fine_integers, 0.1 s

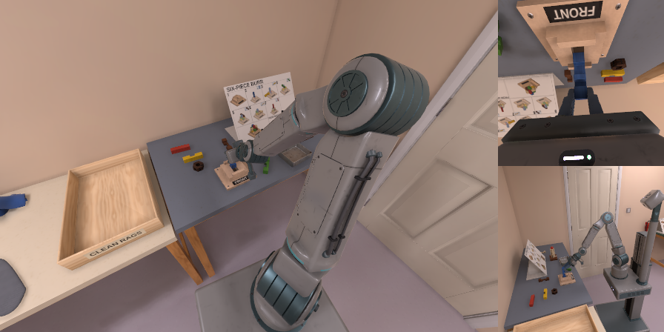R 564 -44 124, 78 11 -61, -14 99 -1, 23. Base. Camera -2 118 635, 65 -27 -71, -39 -92 0
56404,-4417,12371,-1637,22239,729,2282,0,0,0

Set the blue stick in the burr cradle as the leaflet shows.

56538,-4360,11464,-1645,22245,726,51,-3,0,0
